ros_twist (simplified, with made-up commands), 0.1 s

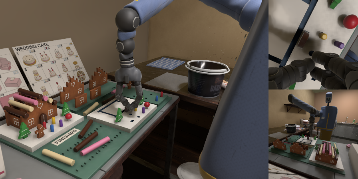R 581 -96 81, -7 -8 -99, -82 -57 11, 0, tips 0 -9 176, 15 7 177, -15 5 178. Camera 13 620 503, 57 -74 -36, -78 -62 4

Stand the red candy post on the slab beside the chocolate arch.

twist: {linear: {x: 0.009, y: -0.095, z: 0.141}, angular: {x: 0.00, y: -0.08, z: -0.23}}
gripper: {position: 0.000}
thumb: {thumb_x: 0.000, thumb_y: 0.000, thumb_z: 0.000}
index: {index_x: 0.000, index_y: 0.000, index_z: 0.000}
middle: {middle_x: 0.000, middle_y: 0.000, middle_z: 0.000}
